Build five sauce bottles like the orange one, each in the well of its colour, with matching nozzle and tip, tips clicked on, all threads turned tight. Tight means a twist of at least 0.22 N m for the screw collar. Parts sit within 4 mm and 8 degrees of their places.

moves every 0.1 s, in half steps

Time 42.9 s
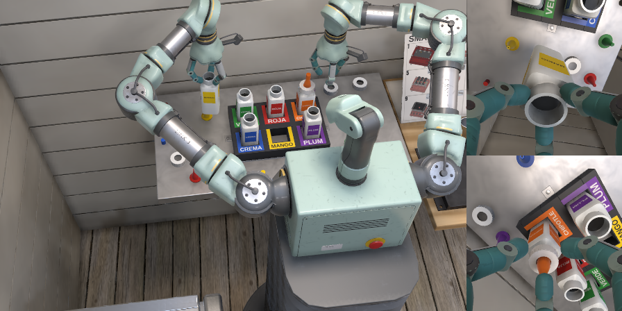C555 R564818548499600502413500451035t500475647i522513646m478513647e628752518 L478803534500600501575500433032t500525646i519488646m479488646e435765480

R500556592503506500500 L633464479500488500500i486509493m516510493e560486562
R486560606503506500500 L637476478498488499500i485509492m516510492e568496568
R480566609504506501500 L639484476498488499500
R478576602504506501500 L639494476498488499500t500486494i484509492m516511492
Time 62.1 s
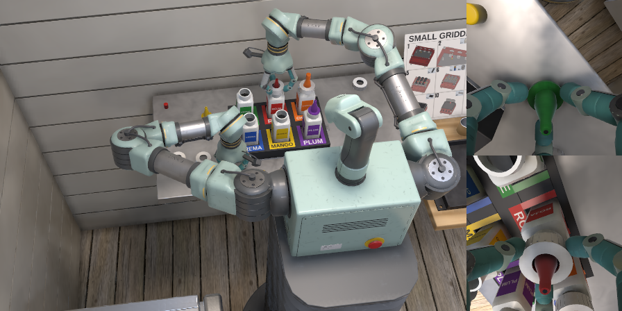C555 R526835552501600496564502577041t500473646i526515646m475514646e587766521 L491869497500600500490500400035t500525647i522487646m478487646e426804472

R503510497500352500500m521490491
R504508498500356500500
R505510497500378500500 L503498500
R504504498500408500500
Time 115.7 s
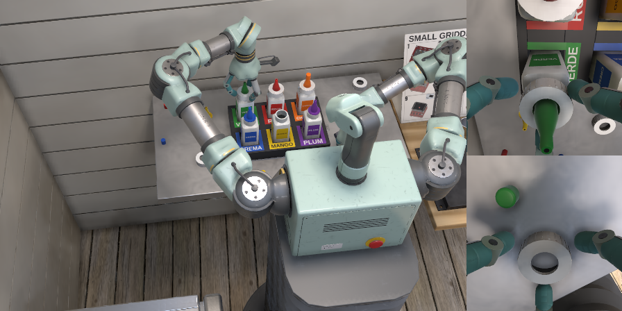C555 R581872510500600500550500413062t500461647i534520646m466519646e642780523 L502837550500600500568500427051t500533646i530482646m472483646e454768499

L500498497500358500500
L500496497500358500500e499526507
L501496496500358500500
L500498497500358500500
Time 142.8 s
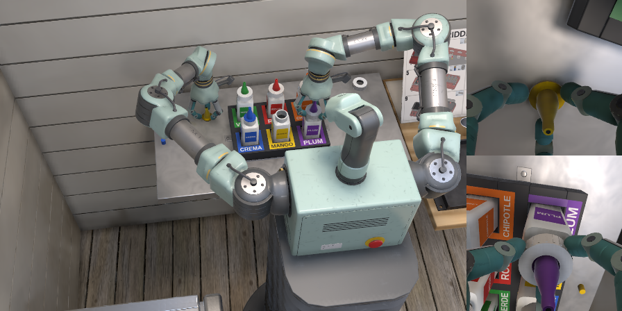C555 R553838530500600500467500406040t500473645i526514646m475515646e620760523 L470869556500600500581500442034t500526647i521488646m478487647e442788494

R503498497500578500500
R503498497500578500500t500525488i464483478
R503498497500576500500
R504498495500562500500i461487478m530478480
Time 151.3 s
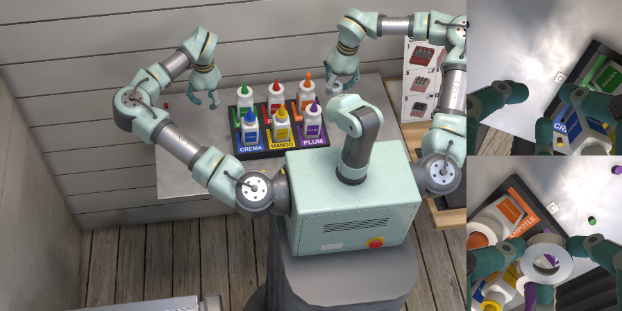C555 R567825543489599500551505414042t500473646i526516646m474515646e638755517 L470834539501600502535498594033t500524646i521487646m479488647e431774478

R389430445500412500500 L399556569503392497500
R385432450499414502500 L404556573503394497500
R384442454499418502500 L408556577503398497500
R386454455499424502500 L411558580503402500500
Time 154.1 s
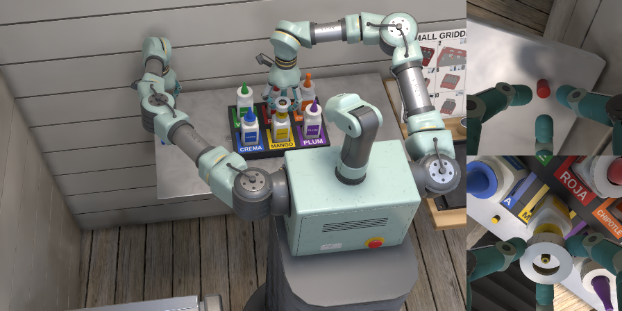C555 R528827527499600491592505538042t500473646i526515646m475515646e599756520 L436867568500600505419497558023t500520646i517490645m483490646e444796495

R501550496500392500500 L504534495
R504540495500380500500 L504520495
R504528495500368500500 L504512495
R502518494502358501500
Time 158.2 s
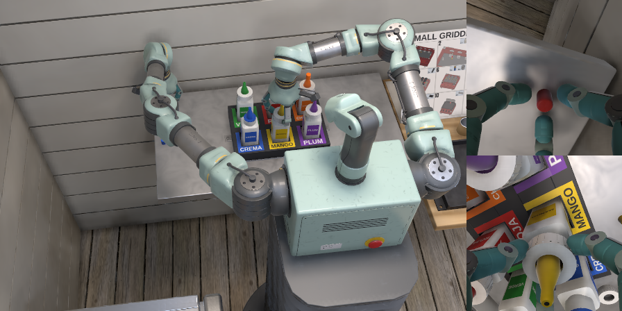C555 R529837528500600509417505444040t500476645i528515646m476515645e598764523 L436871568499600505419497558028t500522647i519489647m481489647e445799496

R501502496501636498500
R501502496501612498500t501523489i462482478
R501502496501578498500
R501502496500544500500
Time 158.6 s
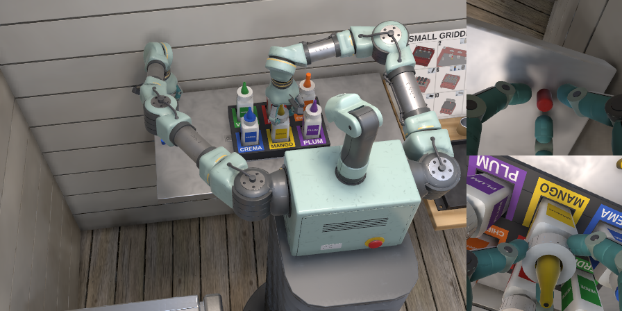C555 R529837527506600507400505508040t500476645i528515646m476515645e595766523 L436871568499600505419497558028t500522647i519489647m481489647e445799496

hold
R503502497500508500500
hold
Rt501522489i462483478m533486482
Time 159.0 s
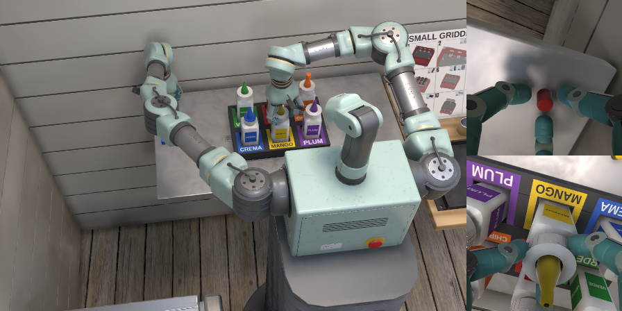C555 R529837527506600507401505516040t500476645i528516646m476515645e595766523 L436871568499600505419497558028t500522647i519489647m481489647e445799496

R503498497500500500500
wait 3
R503498497t501522490m533487482
hold
Rt501522490
Rt501521490
Rt501520490i464482479m531486483
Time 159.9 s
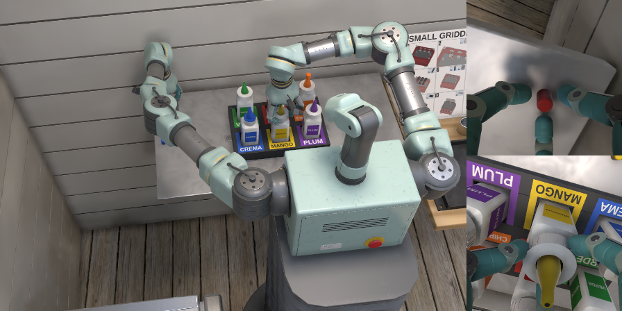C555 R529837527506600507401505516040t500476645i528516646m476515645e595766523 L436871568499600505419497558028t500522647i519489647m481489647e445799496

Rt501510496i481491493m516494494
R503502497t500499500i500500501m500500501
R503502497500478500500t500498500i501501500m499501500
R503504497499444502500t500498500i502501500m498501500
R503502500496406502500t500497500i503502500m498502500
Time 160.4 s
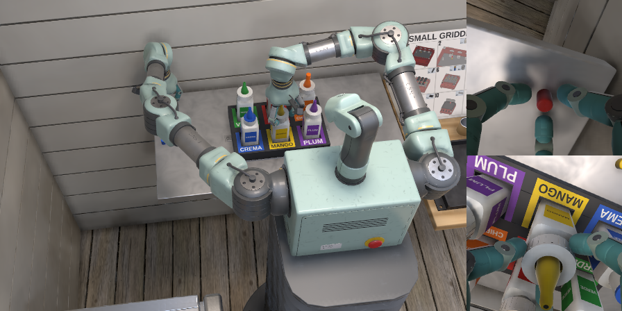C555 R529837527504600507400505498046t500473646i530517646m473516646e596766524 L436872568499600505419497558028t500522647i519489647m481489647e445799496

R503498500493378502500t500493500i504502500m496503500
R503496500489362501500t500492500m496503500
R503494500487354500500t500494501i501501500m497501501
R501494498490352499500i498499500
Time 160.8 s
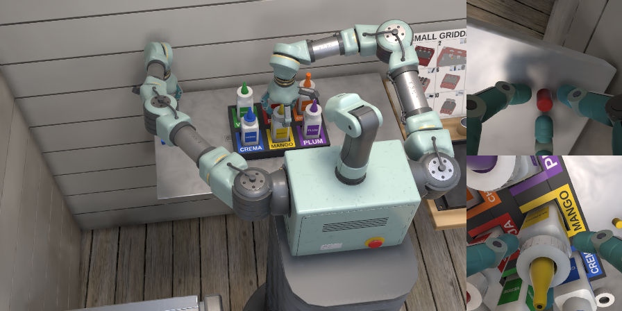C555 R529837527500600502432502427057t500465646i533519646m469518646e598765524 L436871568499600505419497559028t500522647i519489647m481489647e445799496

R501496498494352498500
R501496498498352499500
R503498497498352499500
R503498497500352500500
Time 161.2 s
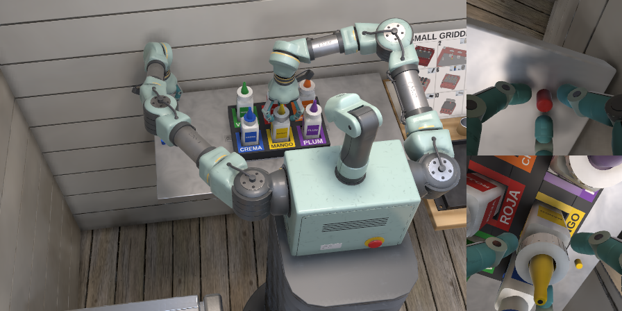C555 R529837527500600500512500401056t500464647i531518646m469518647e598763523 L436872568499600505419497558028t500522647i519489647m481489647e445799496

R503498497500352500500
R501496498500352500500
R503496497500352500500
R503498497500352500500
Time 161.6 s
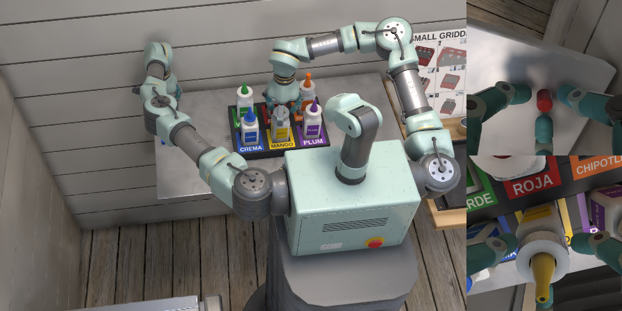C555 R529837527500600500583500445055t500464647i531518646m469518647e597761522 L436872568499600505419497558028t500522647i519489647m481489647e445799496

R503498497500352500500
R503498497500352500500
R503496497500352500500
R504498498500352500500
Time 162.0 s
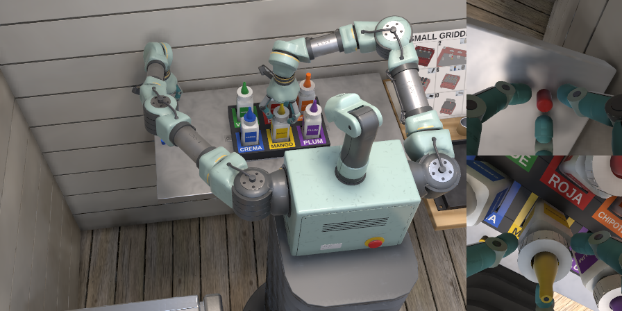C555 R529837527500600500596500528055t500464647i531518646m469518647e597760522 L436872568499600505419497558028t500522647i519489647m481489647e445799496

R503498500500350500500
R503498500499350502500
R501496498499352502500
R503498497500368500500
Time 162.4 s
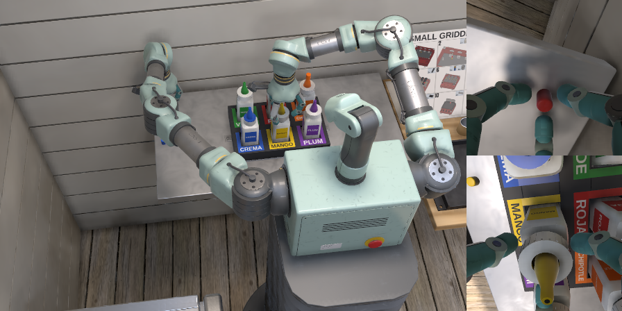C555 R529837527500600500541500591055t500464647i531518646m469518647e597759522 L436872568499600505419497558028t500522647i519489647m481489647e445799496

R503498497500392500500
R503498497500426500500
R503498497500460500500
hold
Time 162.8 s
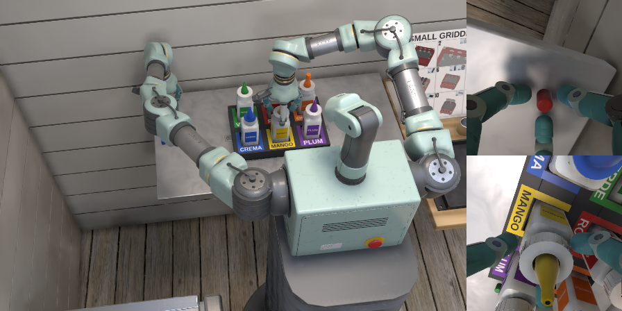C555 R529837527500600500500500600055t500464647i531518646m469518647e596759521 L436872568499600505419497558028t500522647i519489647m481489647e445799496

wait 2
Rt500501500m501499500
Rt500505500i496498500m505497500
Rt500505500
Rt500505500i496498500m505497500
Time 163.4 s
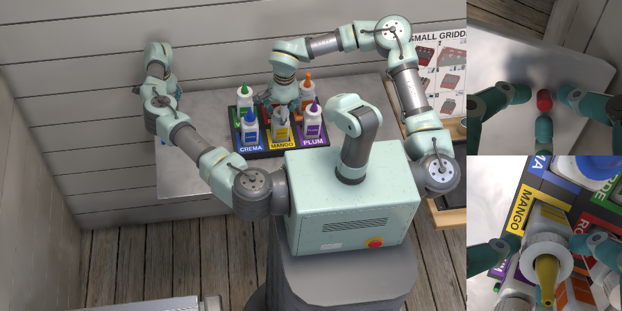C555 R529837527500600500500500600048t500468647i529517646m472516647e596759521 L436872568499600505419497558028t500522647i519489647m481489647e445799496

R503496497500508500500t500505500i496498500m505497500
R503496497500536500500t500505500i501500500m505497500
R503498497500572500500t500505498i494496498m507496497
R503498497500608500500t500515493i480488491m520488490
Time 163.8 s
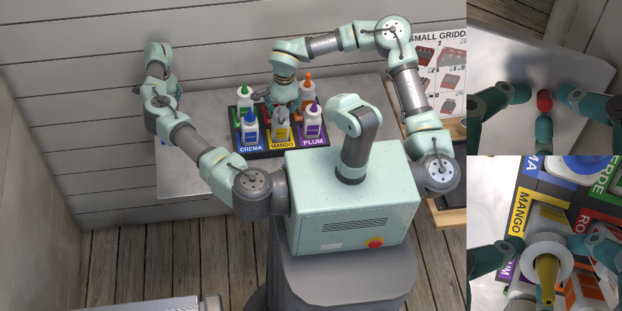C555 R529837527501600500517500598044t500472647i528516647m475515647e596759521 L436872568499600505419497558028t500522647i519489647m481489647e445799496

R501498498502630501500t500525488i466482482m531481481
R501498498502642501500t500528486i463481478m533480478
R503498497500646500500
R503498497500648500500i465482479
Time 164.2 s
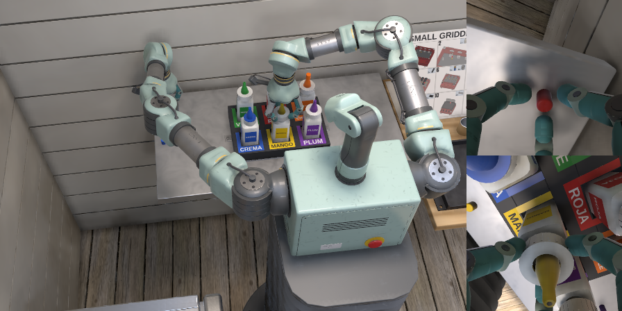C555 R529837527500600500582500557040t500473646i527514646m476514646e597760522 L436872568499600505419497558028t500522647i519489647m481489647e445799496

R504498498500650500500t500526487
R504498498500650500500
R504498498500650500500
R503498497500648500500
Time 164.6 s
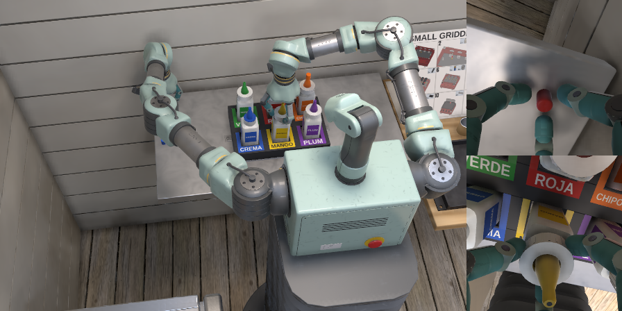C555 R529837527500600499596500474040t500473645i527514646m476514646e597761522 L436872568499600505419497558028t500522647i519489647m481489647e445799496

R503498497500648500500
R503498497500648500500
R503498497501650498500
R503498497501650498500
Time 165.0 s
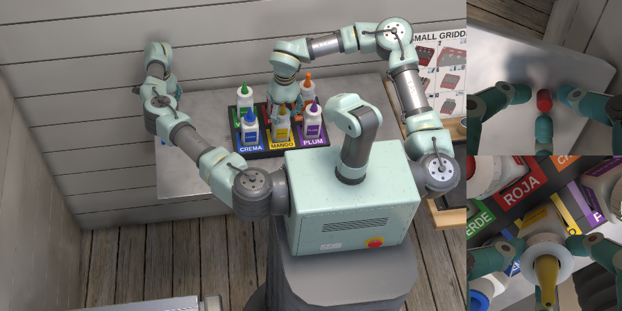C555 R529837527500600500542500409040t500473645i527514646m476514646e598762523 L436872568499600505419497559028t500522647i519489647m481489647e445799496

R503498497500650500500
R503496497500648500500i464482478
R503496497500648500500
R503498497500648500500e498522506
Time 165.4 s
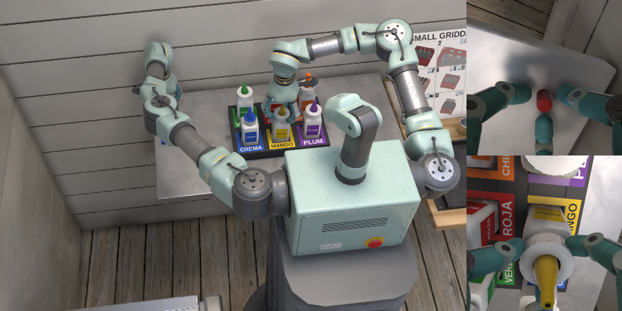C555 R529837527500600500458500409040t500473645i526515646m476514646e598764523 L436872568499600505419497558028t500522647i519489647m481489647e445799496

R503498497500650500500
R503498497500650500500
R501498498500644500500
R503498497500624500500
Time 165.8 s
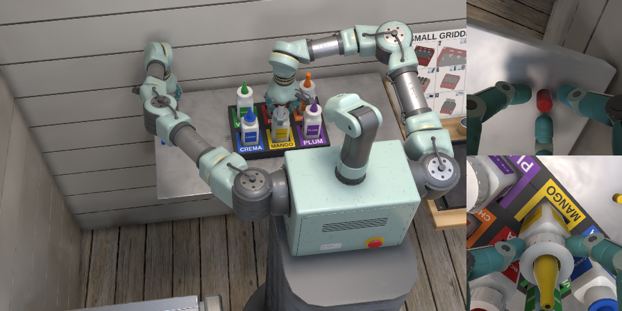C555 R529837527500600500404500474040t500473645i526515646m476514646e598767524 L436872568499600505419497558028t500522647i519489647m481489647e445799496

R503498497500598500500i464482478m534482478
R503496497500560500500
R503496497500530500500
hold
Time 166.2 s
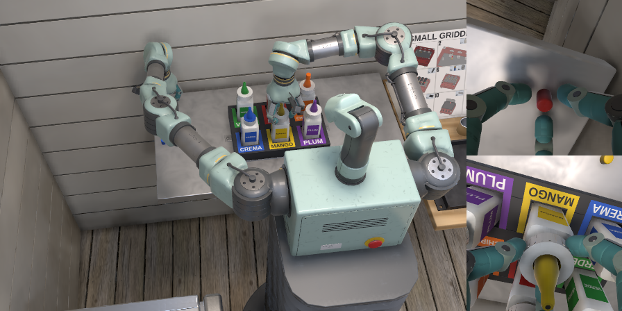C555 R529837527500600500401500517040t500474645i526515646m476514646e598768525 L436872568499600505419497558028t500522647i519489647m481489647e445799496

hold
R503498497
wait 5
Rt500513495i480491492m519490492
R501498496500494500500t500499500i499500500m501500500
R501498496500464500500t500499500i501501500m499501500
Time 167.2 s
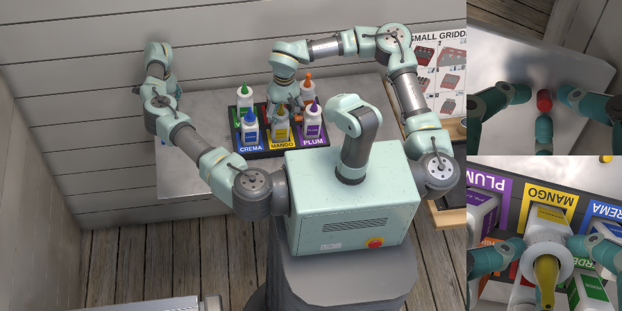C555 R529838527500600500401500516043t500472646i528516646m475515646e598768525 L436872568499600505419497558028t500522647i519489647m481489647e445799496

R503498497500430500500t500498500i502501500m498501500
R503498497500396500500t500497500i502501500m498501500
R501498498499374502500t500495500i504502500m496503500
R501496498499364502500t500495500m496503500
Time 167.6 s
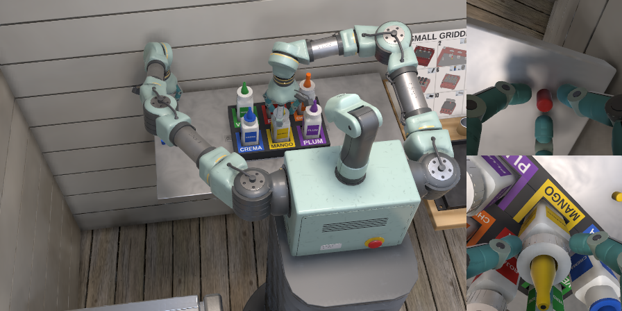C555 R528838527500600500410500457051t500468646i531518646m471517647e598766524 L436872568499600505419497558028t500522647i519489647m481489647e445799496

R503496500500360500500i501501500m497502500
R504498498500358500500t500498501
R503498497500358500500
R503498497500358500500
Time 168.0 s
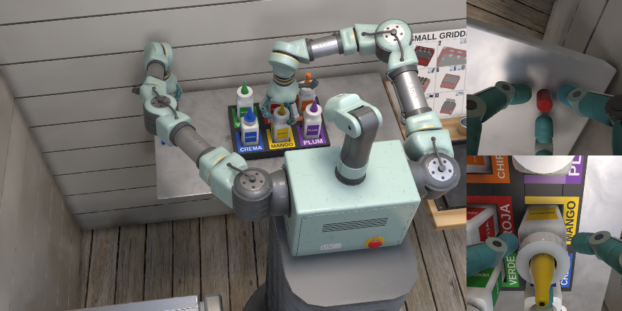C555 R528838527500600500470500404055t500465647i531518646m469518647e598764523 L436872568499600505419497558028t500522647i519489647m481489647e445799496

R503496497500358500500
R503496497500358500500
R503496497500358500500
R501498498500358500500
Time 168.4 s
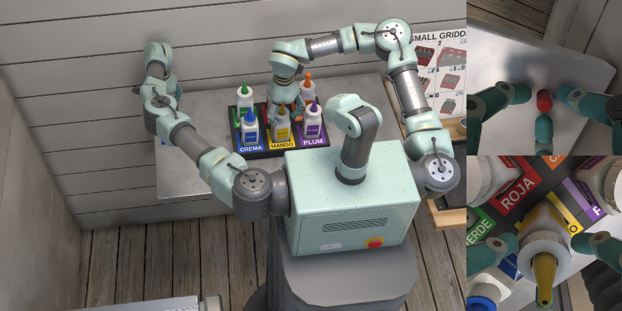C555 R528837527500600500551500414055t500465647i531518646m469518647e597762523 L436872568499600505419497558028t500522647i519489647m481489647e445799496

R503498497500358500500
R503498497499358502500
R503498497499358502500
R504498498500358500500
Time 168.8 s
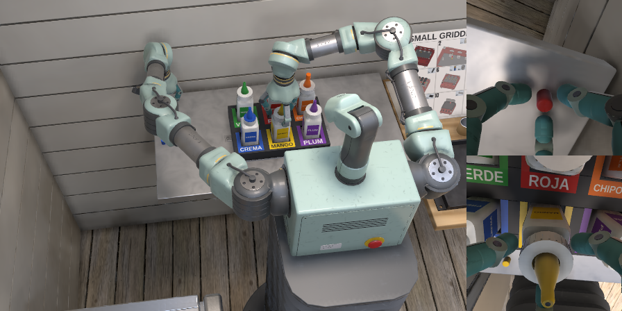C555 R528838527500600500598500479055t500465647i531518646m469518647e597761522 L436872568499600505419497558028t500522647i519489647m481489647e445799496

R504498498500358500500
R503498497500358500500
R501496498500362500500
R501496498500380500500
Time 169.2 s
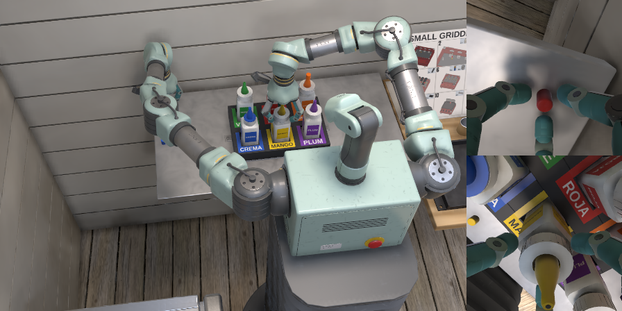C555 R528838527501600500582500557055t500465647i531518646m469518647e596760522 L436872568499600505419497558028t500522647i519489647m481489647e445799496

R501496498499406502500
R503498497499442502500
hold
hold
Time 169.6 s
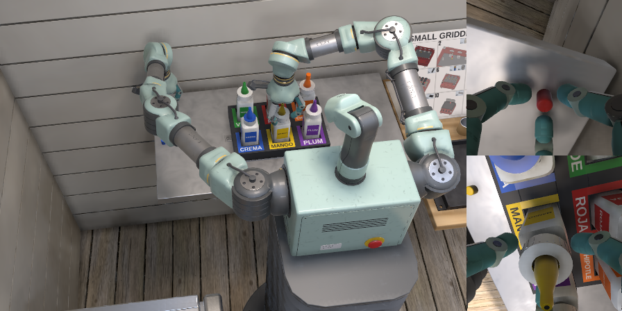C555 R528837527500600500558500581055t500465647i531518646m469518647e596760522 L436872568499600505419497558028t500522647i519489647m481489647e445799496

hold
hold
Rt500505500i497498500m504498500
Ri496497500m504497500
R503498497500502500500t500506500m504497500
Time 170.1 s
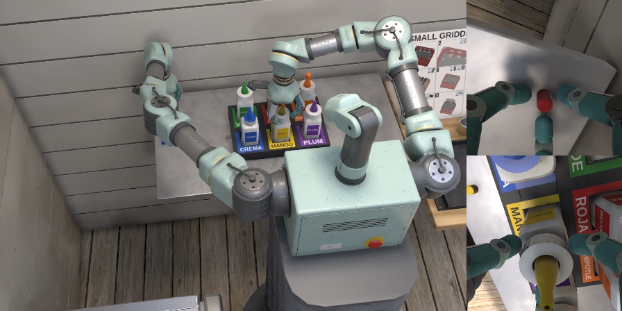C555 R528838527500600500558500581048t500469647i528516646m472516647e596760522 L436872568499600505419497558028t500522647i519489647m481489647e445799496

R503498497502508501500t500506500i496498500m504497500
R503498497502538501500t500506500i496498500m504498500
R504498498500572500500t500505498i494497498m507496498
R504498498500608500500t500515493i480488491m520488490
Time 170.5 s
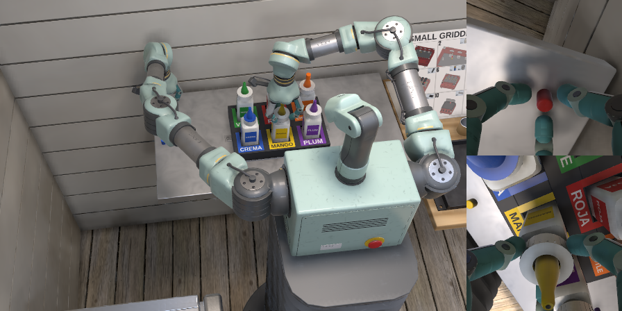C555 R528838527500600500577500564043t500472647i527515647m474515647e597760522 L436871568499600505419497558028t500522647i519489647m481489647e445799496

R503498500500630500500t500525487i468482481m531481481
R501498498500644500500t500528485i465480478m534480478
R503498497500648500500m533480479
R504498498500650500500
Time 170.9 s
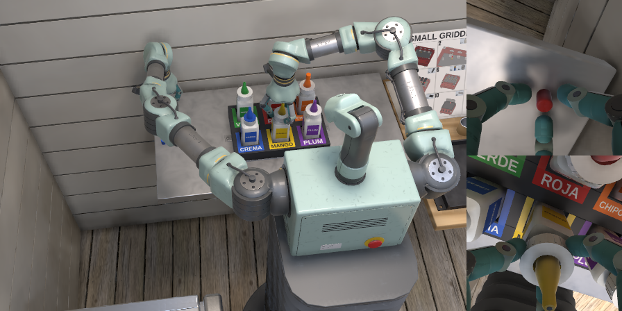C555 R528838527500600500599500486041t500474646i526515646m476515646e597761522 L436872568499600505419497559028t500522647i519489647m481489647e445799496

R504496498500650500500t500526487
R503498497500650500500
R503498497500650500500
R503498497500650500500
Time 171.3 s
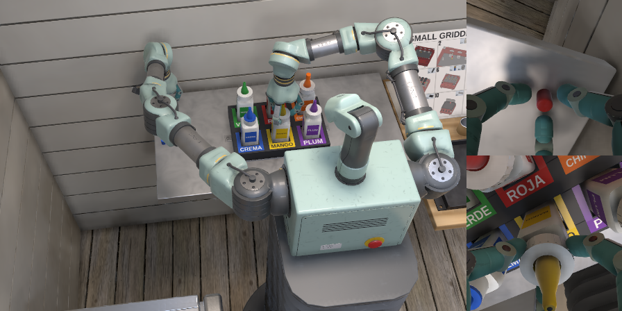C555 R528838527500600500553500415041t500474646i526515646m476515646e597762523 L436872568499600505419497558028t500522647i519489647m481489647e445799496

R503498497500646500500
R503498497500626500500
R503498497500604500500
R503498497500588500500
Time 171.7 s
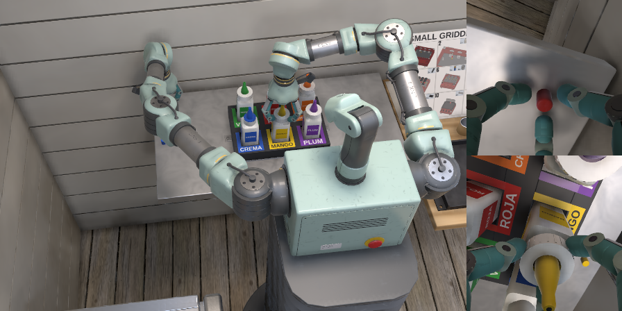C555 R529838527500600500484500401041t500474646i526515646m476515646e598763523 L436872568499600505419497558028t500522647i519489647m481489647e445799496

R503498497500580500500
R503498497500578500500
R503496497500578500500
R503496497500578500500
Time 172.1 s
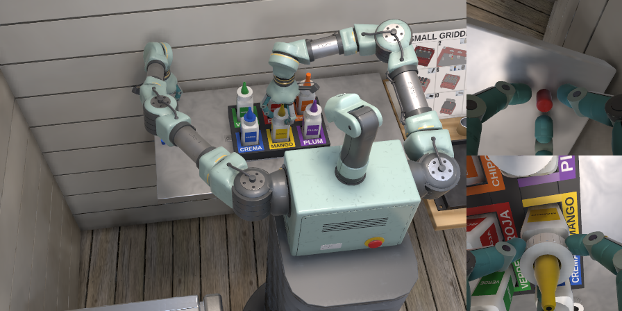C555 R529838527500600501442500419041t500474646i528514646m477516646e598764523 L436872568499600505419497558028t500522647i519489647m481489647e445799496

R504498495500578500500i464482478m530478480
R504498495499578502500i463484479
R502498494499576502500i461488478m527474480
R503498497500500500500i460490479m526472480
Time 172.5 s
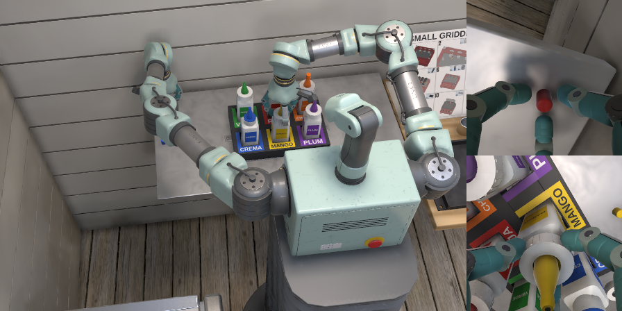C555 R529838527500600500413500450041t500474646i529508645m480521645e598766524 L436872568499600505419497558028t500522647i519489647m481489647e445799496

Ri460493479m525469480
Rm524468480
hold
Ri463491480m529471478
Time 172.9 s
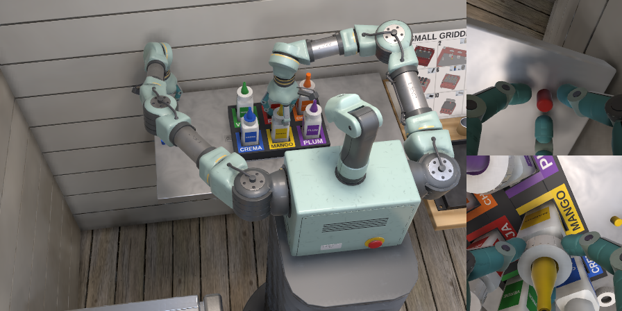C555 R529838527500600501422500437040t500473646i525511645m476517646e598765524 L436871568499600505419497558028t500522647i519489647m481489647e445799496

Rt501526488i465490481m530473479 Lt500499500i499500500m501501500
Rt500513495i483494493m516487493 Lt500494500i495502500m504503500
Rt500499500i500499500m500500501
R503496497500500500500t500498500i501501500m499500500 L504496495500502500500t500494500i495503500m504503500
Rt500498500i502502500m498501500 Lt500494500i495503500m505502500
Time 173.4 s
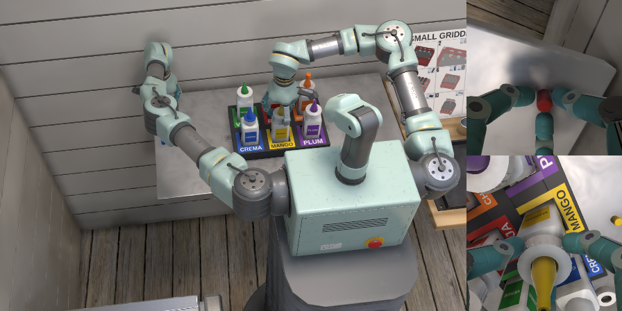C555 R529838527500600500422500438044t500471646i528511646m475519647e598765524 L436872568499600505419497559018t500516647i515491647m484491647e445799496

R503486497t500497500i502503500m497501500 Lt500494500i495503500m505502500
R503470497t500494500i504505500m494501500 L504496495500502500500t500499500i499501500m505502500
R506444500t500494500m495500500 L504486495m505503500
R510420501i503504501 L502470494500498500500t500497498i497503498m501501499
